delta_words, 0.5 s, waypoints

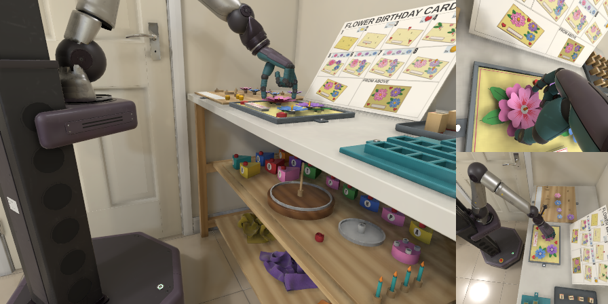R 153 80 797, 1 100 0, 98 -1 -17, 49, tips 15 3 125, 15 91 126, 6 43 73, -10 41 64, -22 40 58. Base. Camera 901, 0 31 95, 100 0 0

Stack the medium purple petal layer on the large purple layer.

R right 1 up 29 open 1t500500500i500500500m500500501r500499502l501499501 B500500500
